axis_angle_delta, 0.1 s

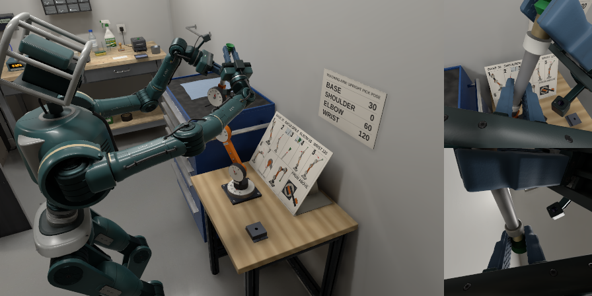R 643 93 614, 11 77 63, -99 3 13, 21. L 638 114 518, 79 -32 -52, -46 -88 -16, 14. Base. Camera 140 -966 904, 33 78 -52, 91 -42 -5

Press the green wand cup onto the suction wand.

right position: 0.0 0.2 -0.9; rotation: -0.91 0.35 0.22 0.5; gripper: 1.3
left position: 0.1 -0.1 0.0; rotation: -0.38 0.88 0.27 0.7; gripper: 0.0
base: 0.0 0.0 0.0
